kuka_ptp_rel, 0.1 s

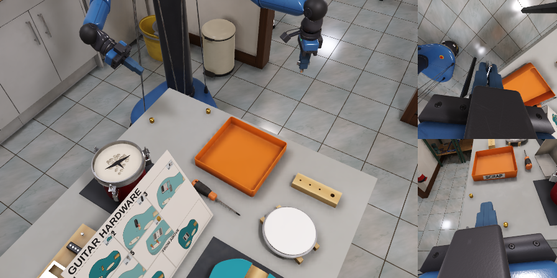R joints -13 12 85 57 -66 -69, 557 70 223, 27 85 -45, 95 -30 0, 0. L joints 50 42 61 0 -103 52, 458 663 238, 0 0 -100, 98 20 0, 8. Torso joints 830. Base. Camera 1529 537 1100, -61 -14 -78, -18 98 -3

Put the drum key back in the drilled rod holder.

R: PTP_REL {A1 -0.08, A2 -0.07, A3 0.15, A4 -0.08, A5 0.03, A6 0.10}
L: PTP_REL {A1 0.08, A2 0.01, A3 -0.03, A4 0.04, A5 0.02, A6 -0.07}
L: GRIP(0.0)
SET_base({forward -1.8, left 15.3, turn_left -1.08})
